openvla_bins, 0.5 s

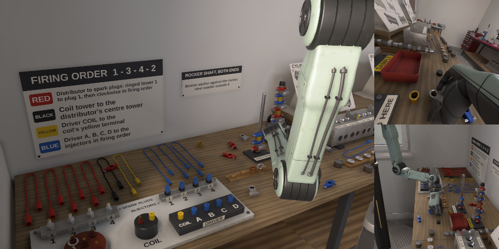R 432 183 1301, -4 71 70, 100 -1 6, 16, tips 22 32 129, 23 81 131, 8 52 89, -13 48 79. Base. Camera 1501, 2 -91 -41

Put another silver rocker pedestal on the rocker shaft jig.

128 129 129 128 128 128 18 128 131 128 129 125 128 128 128 128 128 128 128 128 128 128
